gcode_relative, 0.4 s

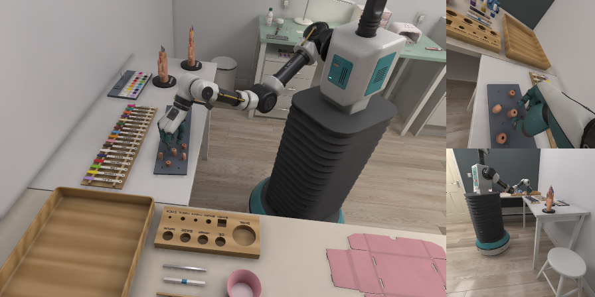R 696 -154 840, 0 0 -100, 94 35 0, 14, tips 15 26 124, 15 68 125, 6 43 74, -10 41 66, -21 40 59. Base. Camera 996 559 1516, -44 -60 -66, -85 53 8

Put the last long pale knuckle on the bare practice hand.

G91 G1 X2.1 Y-0.7 Z-18.6 A0.0 B0.0 C0.0 S10.3
M100 (thumb) -0.2 3.4 -0.1
M100 (index) 0.2 -4.8 0.0
